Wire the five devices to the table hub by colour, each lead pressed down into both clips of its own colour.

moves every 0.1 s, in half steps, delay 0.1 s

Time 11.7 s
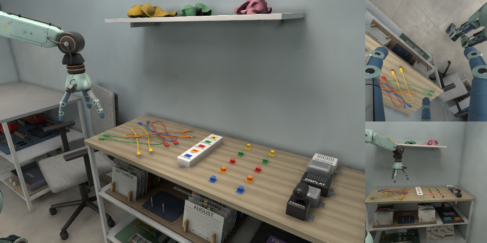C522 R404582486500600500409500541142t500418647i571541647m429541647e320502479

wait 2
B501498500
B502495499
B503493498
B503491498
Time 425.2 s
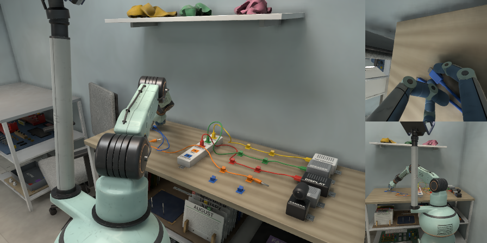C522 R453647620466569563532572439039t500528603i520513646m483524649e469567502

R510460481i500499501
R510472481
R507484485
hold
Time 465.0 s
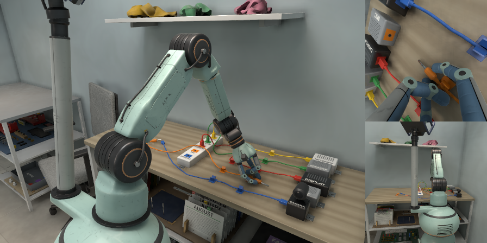C522 R569651470549580465435560546031t500529603i518510646m482510647e506527462

hold
R500500500
hold
R500502500
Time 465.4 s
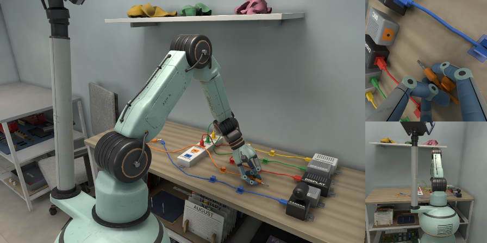C522 R569651470549580465435560546031t500529603i518510646m482510647e506527462

hold
hold
hold
Ri484491495m516491495
Ri480489489m521488489
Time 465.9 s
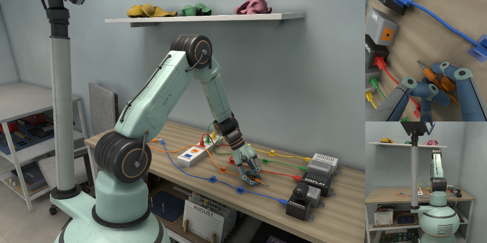C522 R569651470549580465435560546030t500529603i518510646m482510646e506527462

Ri480489488m520488487
Ri478492485m522491485
Ri478496487m522496487
Ri479498488m522498488
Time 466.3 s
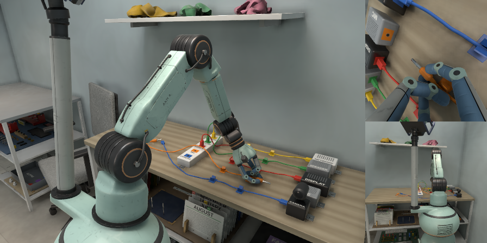C522 R569651470549580465435560546019t500529603i512500642m488500643e506527462

Ri479498489
hold
Rt500500499
hold
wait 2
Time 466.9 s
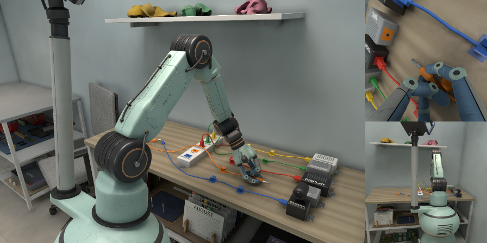C522 R569651470549580465435560546019t500529602i512500643m488500643e506527462

R499504498492502490500
R499508498488504483500
R498510501488504485500
R496510501492504490500
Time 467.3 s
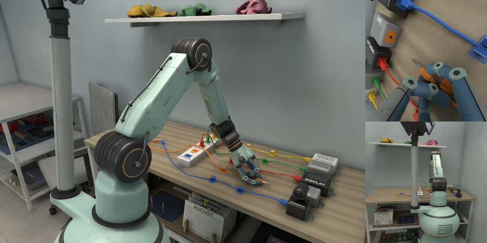C522 R569652470554574460440567544019t500529602i512500643m488500643e506530465

R494510502
R494512502t500498496
Rt500497497
Rt500495499
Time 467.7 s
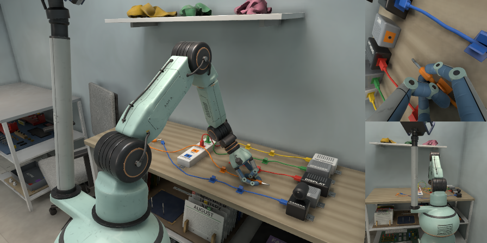C522 R569654470556571457443570543019t500527599i512499642m488499643e506533468

Rt500495499
Rt500496497
Rt500502499
R508500493
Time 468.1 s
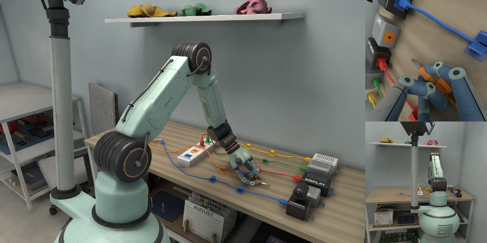C522 R569654470556571458443570543015t500522596i512499642m488499643e506533468

R518498485
R531492479501500504500
R541484471503500508500t500503512
R545484465503500508500t500503508
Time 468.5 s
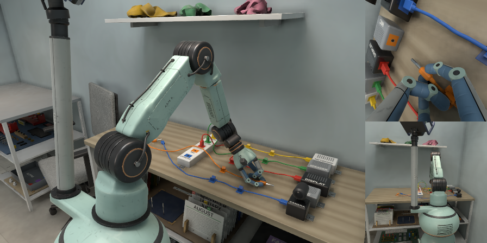C522 R573653467555572458442569543017t500526597i512499643m488499643e508532466

R547486464500500506500t500501502
R542488470500500506500
R534490475501500504500t500500499
R520494484
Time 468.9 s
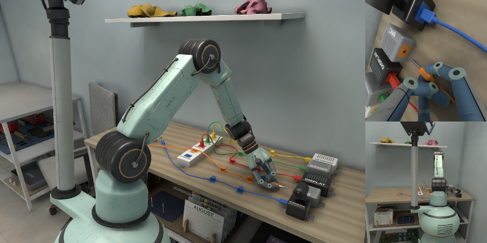C522 R583650460551575458438566544019t500528602i512499643m488499643e512530460

R508498493
R502498499500500500500
hold
hold
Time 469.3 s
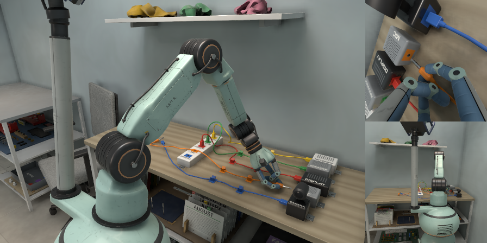C522 R584650458551576459438565544019t500529602i512499643m488499643e513530458

hold
hold
hold
R501502497503500503500
R503502497505500507500
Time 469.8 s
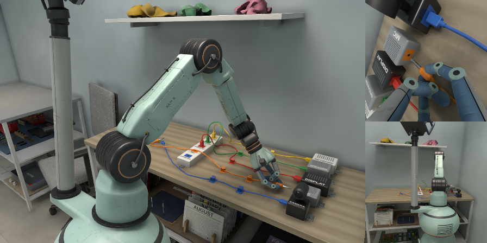C522 R584650458551576459438565544019t500529602i512499643m488499643e513530458

R505500496505498509500
R505500496507498508500
R506500494
R510500492
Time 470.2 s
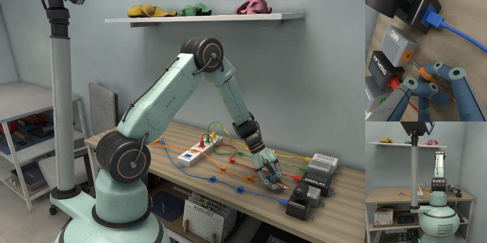C522 R585650458547580463434560546019t500529602i512499643m488499643e514529456

R511500494
R509500495
R508500493
R508500493
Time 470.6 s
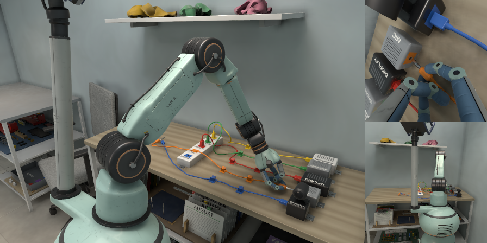C522 R587650456546581463434559547019t500529602i512499643m488499643e515529455

R505500496
R501500497
hold
R500500500
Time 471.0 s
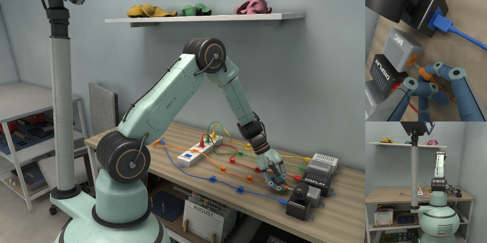C522 R588650455546581463434559546019t500529602i512499643m488500643e515529454

hold
hold
R503500497
R509500495
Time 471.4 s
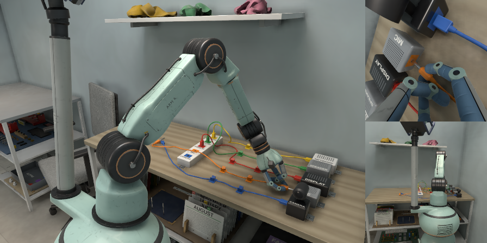C522 R588650455546581463434559546019t500529602i512499643m488500643e515529454

R510500492
R510500492
R512500492
R514500491
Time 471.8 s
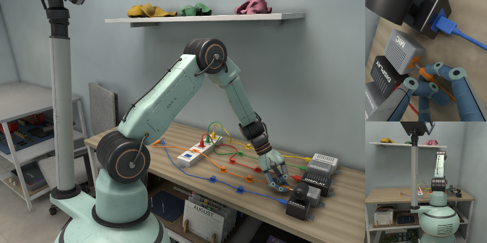C522 R590650454546581463434559546019t500529602i512500643m488501643e516530454

R515500488
R515500488
R510502492
hold
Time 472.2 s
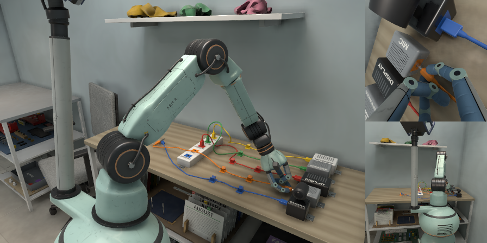C522 R591650453546581463434559547019t500529602i512502643m488502643e517530453

hold
hold
hold
R508502493
